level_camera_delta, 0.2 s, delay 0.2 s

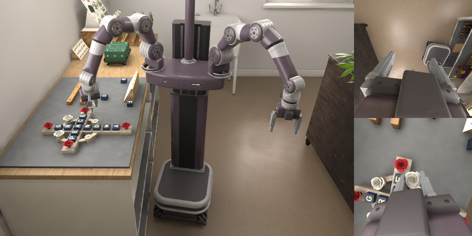R -465 820 1381, -16 90 40, 92 -1 38, 38. L 483 772 1086, 0 100 0, -98 0 18, 94. Base. Camera 932, 0 55 84, 100 0 0

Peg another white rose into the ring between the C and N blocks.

R520509450499500499499 L500500500500500500500 B500500500
